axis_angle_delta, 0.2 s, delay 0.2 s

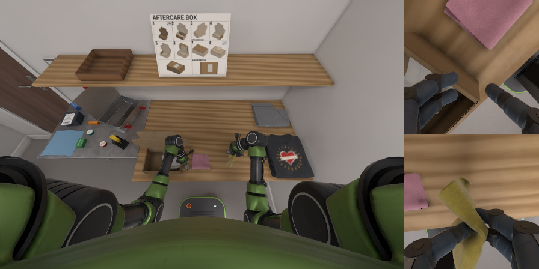R 408 -196 238, 9 -7 -99, 0 -100 7, 0, tips 0 -2 140, 12 9 145, -12 9 145. L 383 122 122, 2 3 -100, -82 -57 -3, 33, tips 0 26 145, 12 -25 146, -12 -24 146. Base. Head 0 60. Camera 99 0 1017, 50 0 -87, 0 -100 0

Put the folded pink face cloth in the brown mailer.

right position: 0.0 0.0 0.0; thumb: 0.0 1.2 -0.6; index: 0.0 -1.4 -0.6; middle: 0.0 -1.4 -0.6
left position: 0.6 -6.3 -2.2; rotation: -0.04 0.08 -1.00 16.9; gripper: 3.3; thumb: 0.0 0.0 0.0; index: 0.0 0.0 0.0; middle: 0.0 0.0 0.0
base: 0.0 0.0 0.0
head: -0.1 0.0
